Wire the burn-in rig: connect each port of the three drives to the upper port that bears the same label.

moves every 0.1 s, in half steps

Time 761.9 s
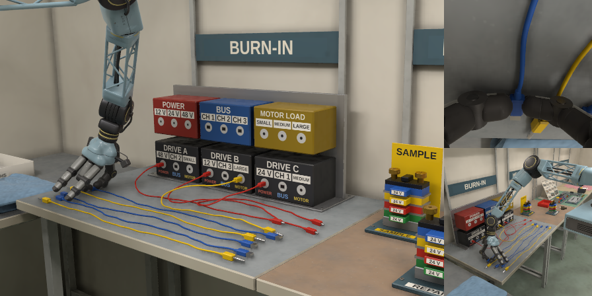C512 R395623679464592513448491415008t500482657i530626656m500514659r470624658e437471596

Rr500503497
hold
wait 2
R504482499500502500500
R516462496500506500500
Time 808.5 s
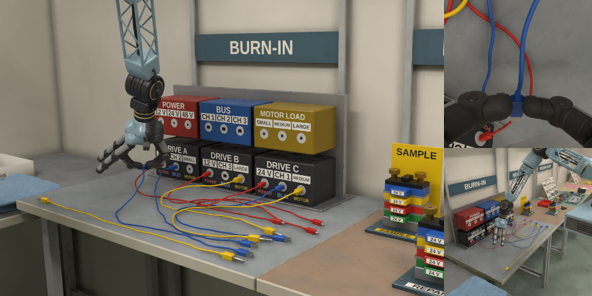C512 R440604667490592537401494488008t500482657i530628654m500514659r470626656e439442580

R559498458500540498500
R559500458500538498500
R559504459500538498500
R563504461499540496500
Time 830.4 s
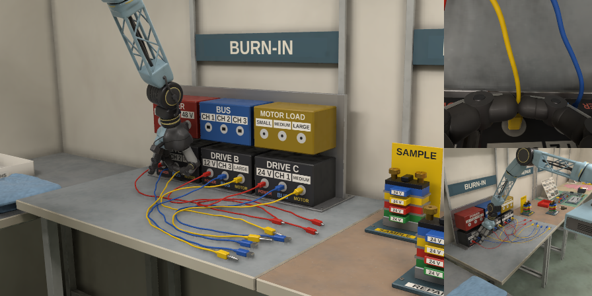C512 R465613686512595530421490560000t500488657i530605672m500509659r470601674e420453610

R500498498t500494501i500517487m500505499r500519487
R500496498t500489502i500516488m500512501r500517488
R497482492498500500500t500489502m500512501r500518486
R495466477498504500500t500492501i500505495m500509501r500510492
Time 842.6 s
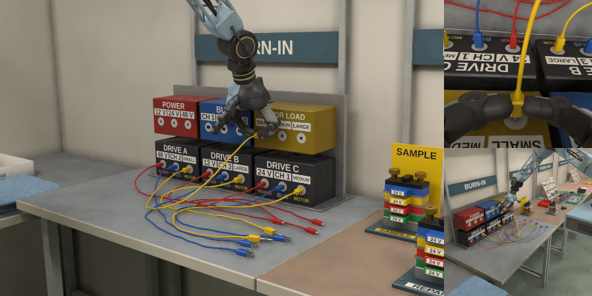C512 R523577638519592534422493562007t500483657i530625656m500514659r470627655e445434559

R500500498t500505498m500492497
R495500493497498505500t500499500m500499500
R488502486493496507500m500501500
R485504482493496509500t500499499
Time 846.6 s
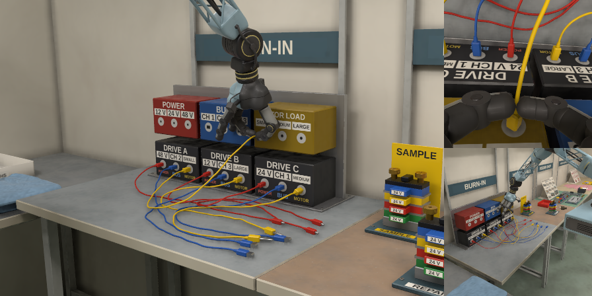C512 R522578637512595530421491561002t500484658i530609669m500509657r470608670e446436561

R500494498t500491500m500513503r500519486
R497478494t500491501i500511491m500512503r500513490
R492460485500502500500t500495500m500505501e485460494
R486446470500508500500t500499500m500501500
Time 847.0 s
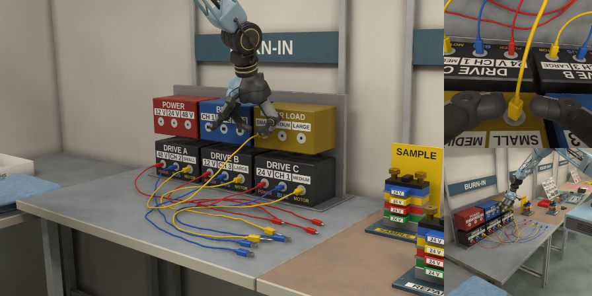C512 R521572635513595530421491561022t500476658i530622659m500522660r470624657e445432560

R483448454500518500500i500503497m500499500
R485466437500528500500
R488486427500534500500
R488498425502538500500
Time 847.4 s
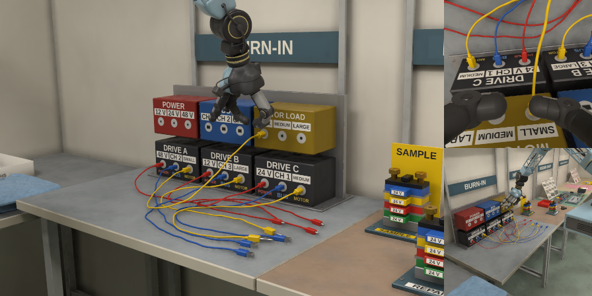C512 R518566624518594528433491574021t500477658i530622659m500521660r470625657e439419556

R488500425502538500500
R485500423500538498500
R486500425500538498500
R488500427500538498500
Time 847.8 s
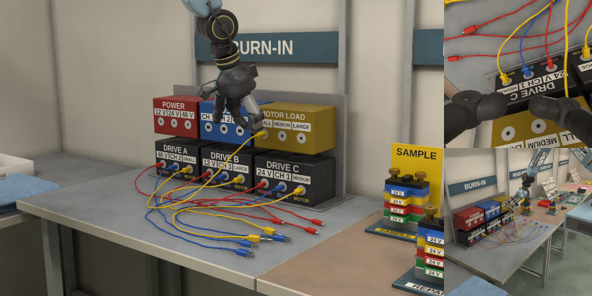C512 R516566607527594522459491591020t500477658i530622659m500521660r470625657e434411556

R490504425500538500500
R488508425500538500500
R488512425498538498500
R488516425498538498500
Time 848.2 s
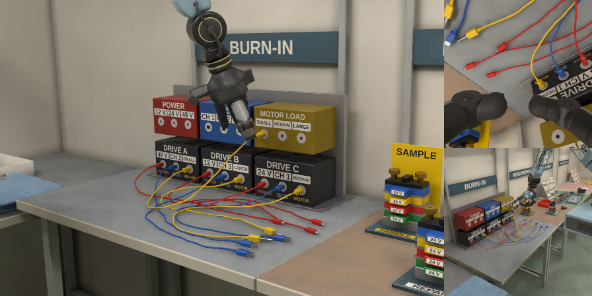C512 R514568591533593514485491598020t500477658i530622659m500521660r470625657e430407558

R488524427500538498500
R488534425500538498500
R488540425498538500500
R488546427498538500500
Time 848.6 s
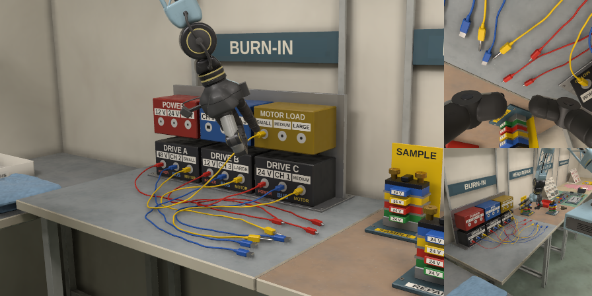C512 R511575575536593504512491599020t500477658i530622659m500521660r470625657e429409561

R488554427498538498500
R488566425498538498500
R490574427498538498500
R490580429498536498500
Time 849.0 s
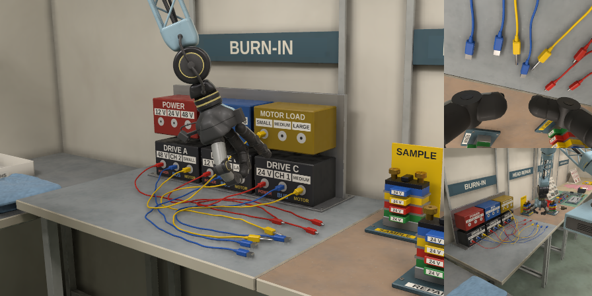C512 R509589559536593494539491592020t500477658i530622659m500521660r470625657e434417566

R490582431500534498500
R489578437500532498500
R490572445498528498500
R494564458498522498500
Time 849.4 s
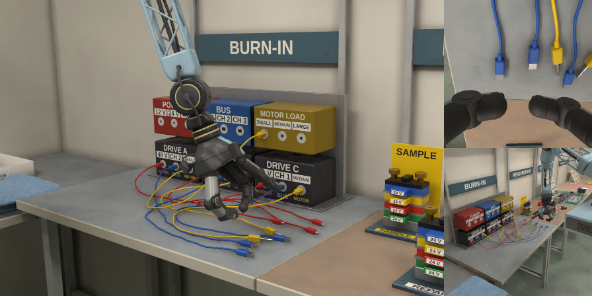C512 R507603548535593486556491582020t500477658i530622659m500521660r470625657e441431568

R496556470498516498500
R497544478500510500500
R498530488500504500500
R499516496500502500500
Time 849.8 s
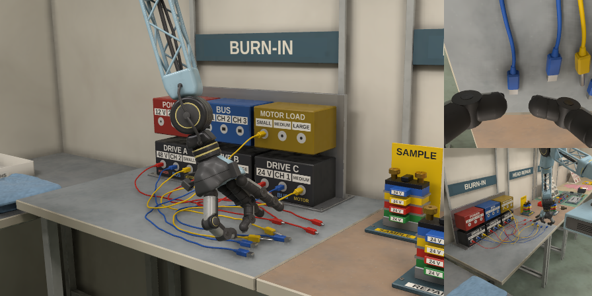C512 R507613543534592483563491577020t500477658i530622659m500521660r470625657e444440569

hold
R498500500
hold
hold
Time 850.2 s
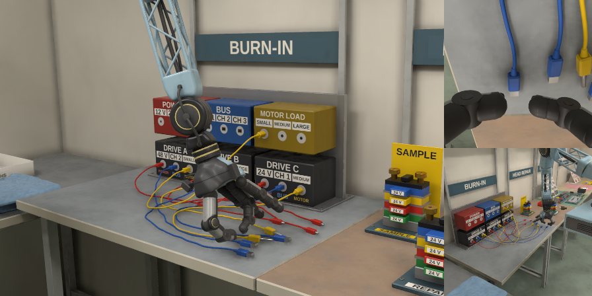C512 R506613543534592483563491577020t500477658i530622659m500521660r470625657e445440569

R502512498500498500500e510508482
R503526495500496500500e517520475
R503538492500494500500e519530479
R503538495e518532483
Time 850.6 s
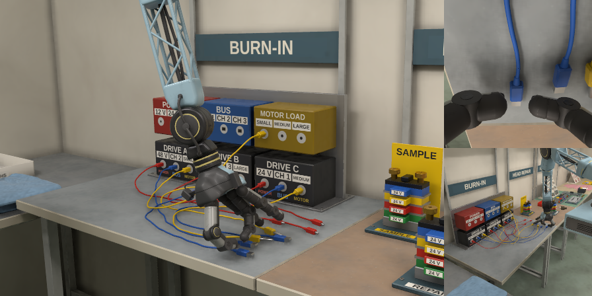C512 R507619542534592484561491579020t500477658i530622659m500521660r470625657e447444566

R502532500
R500524500
R500512500
hold
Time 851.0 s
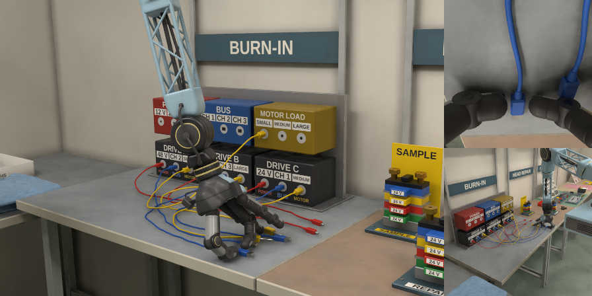C512 R507623541535592484560491579020t500478657i530622659m500521660r470625657e449448565

hold
Rt500502501i500502498m500497500
Rt500504501m500495500
Rm500495500
Rt500503501i500503497m500495500
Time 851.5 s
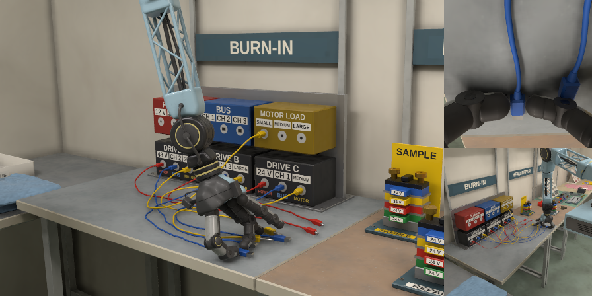C512 R507623541535592484560491579013t500480657i530621660m500517660r470625657e449448565

Rt500500501m500499500
Rt500504497i500502498m500490494r500498502
Rt500511493i500498501m500479487r500494505
Rt500516489i500495504m500472481r500493506
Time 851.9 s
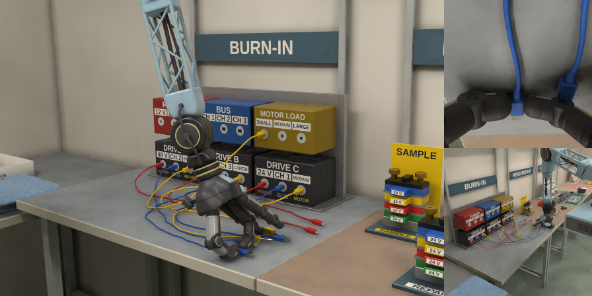C512 R507623542535592484560491579009t500482657i530619662m500514658r470623659e449448564

Rt500517490i500493505m500473482r500492506
Ri500494504r500492506
Rt500517490i500494504m500472482r500492506
Ri500495504r500492505
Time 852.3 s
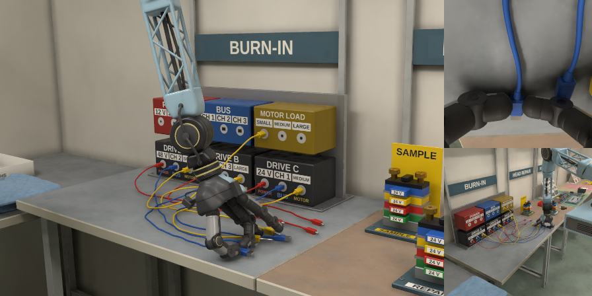C512 R507622542535592485560490579008t500482657i530613666m500514659r470613666e450448563

Rt500518489i500495504r500492505
Rm500472481r500492505
Ri500505496r500505496
Rt500518489i500512490m500471481r500517488
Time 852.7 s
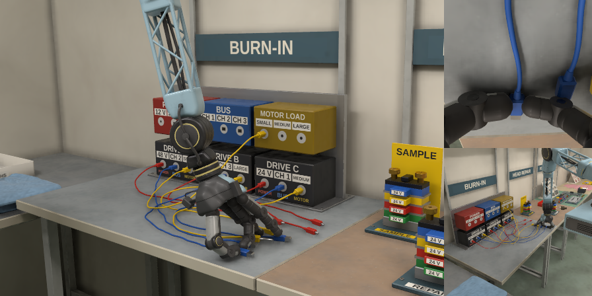C512 R507622542535592485560490579008t500483657i530615666m500514659r470606671e450447562

Ri500514488
Ri500510491r500514488
Ri500501499
Ri500498502r500504496
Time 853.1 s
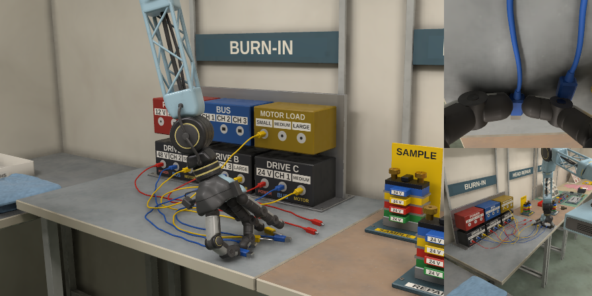C512 R507622542535592484560490579008t500483657i530626655m500514659r470623659e449448563

Ri500497503r500506494
Rr500506494
hold
hold
R498484502498498500500
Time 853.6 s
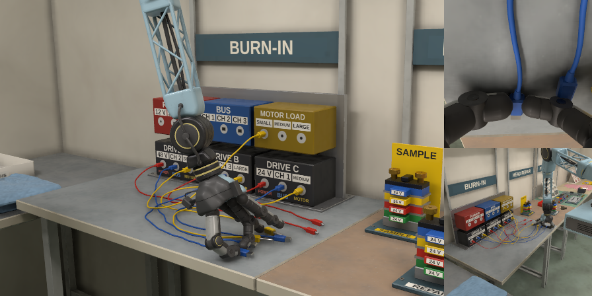C512 R507622542535592484560491579008t500483657i530623658m500514659r470623658e449448564

R499462508498496500500
R499436522498490500500
R495424537498484502500
R495414551500478502500
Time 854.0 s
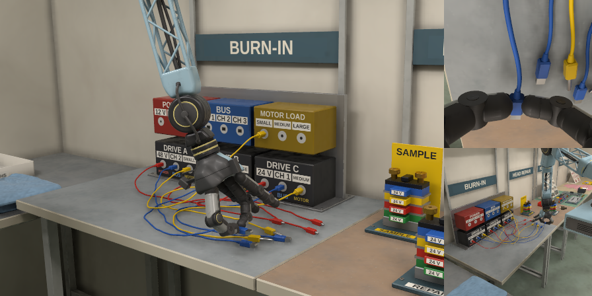C512 R507609547536592487553491584008t500483657i530623658m500514660r470623658e445438566

R494412559500476500500
R495410563498474500500
R494412570498470500500
R494416574498468502500
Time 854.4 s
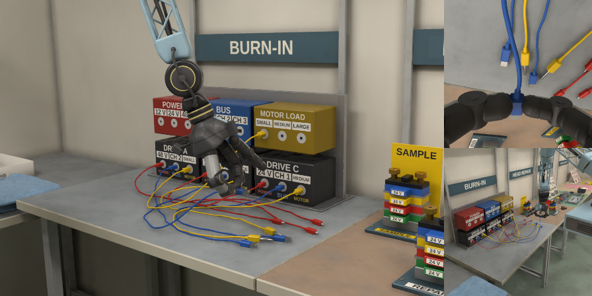C512 R505591561538592494535492593008t500483657i530623658m500514660r470623658e435422569

R494420574500468500500
R493426578500468500500
R491432584498464500500
R492440588498462500500
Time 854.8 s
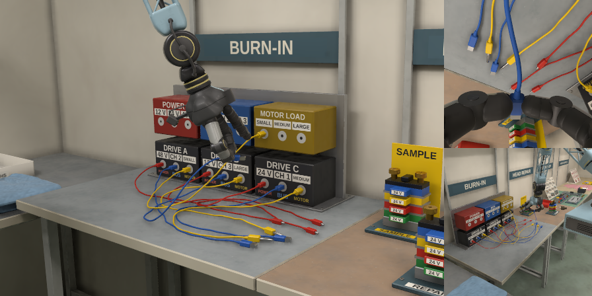C512 R504576578539592502511493599008t500483657i530623658m500514660r470623658e426409569

R494448588498462500500
R494458590500462500500
R494468590500462500500
R492478590500462500500
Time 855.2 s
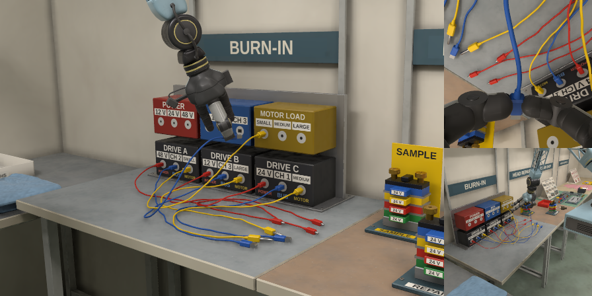C512 R502568597537592512483494598008t500483657i530623658m500514660r470623658e421404569

R492484590500462500500
R494490588500462500500
R494496588500462500500
R494500588500462500500
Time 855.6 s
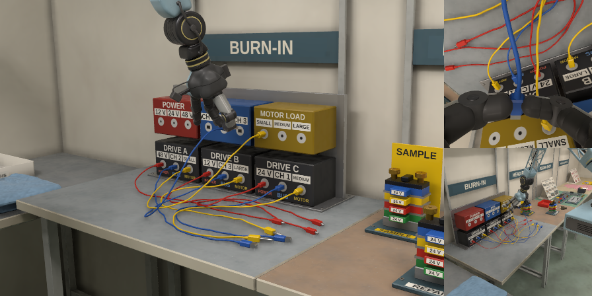C512 R501566615532592520457495590008t500483657i530623658m500514660r470623658e423405568

R494502590500462500500e518520501
R494502590500462500500e520524501
R492504588500462500500
R495510581500464500500
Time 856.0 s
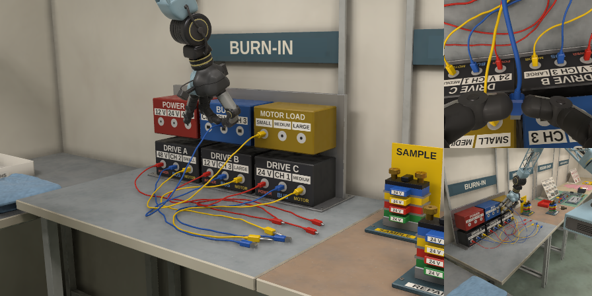C512 R499567634526593527434496575008t500483657i530623658m500514660r470623658e427410569

R498516575502468500500
R504530560502478500500
R510538545502488500500
R514538530
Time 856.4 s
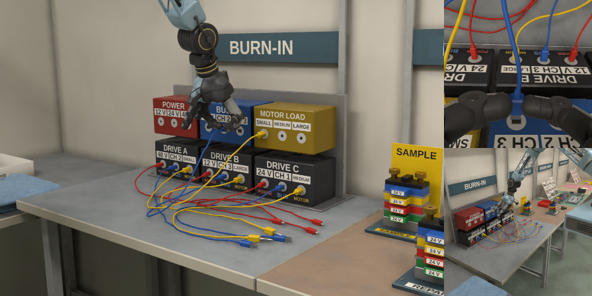C512 R500573646522593531424496565008t500483657i530623658m500514660r470623658e432419571

R513528520
R507516509
hold
hold
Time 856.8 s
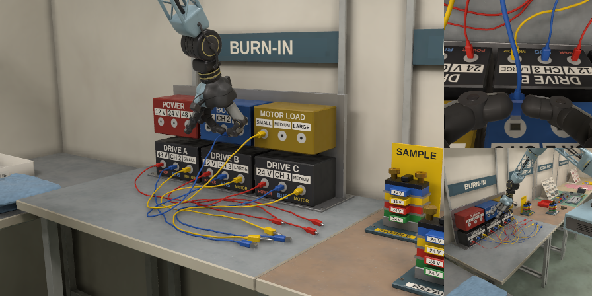C512 R502576648522592531425496565008t500483657i530623658m500514660r470623658e434423573

R500500500
hold
hold
R505498505500498498500
R510498513
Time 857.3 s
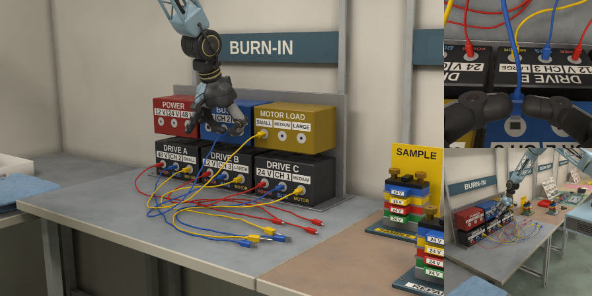C512 R502576648522592532424496565008t500483657i530623658m500514660r470623658e434423573

R512500516
R514500516
R514500516
R514498516
